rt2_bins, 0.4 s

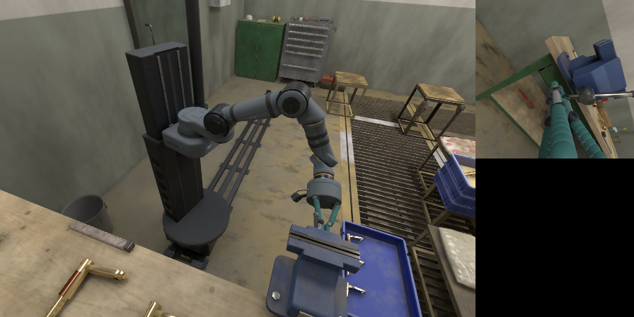R 707 -212 891, 34 -89 -30, 30 -19 93, 2. Base. Camera 652 -594 1449, -40 65 -64, 83 55 4

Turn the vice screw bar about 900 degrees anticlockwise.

0 68 116 148 128 128 128 254 128 128 128
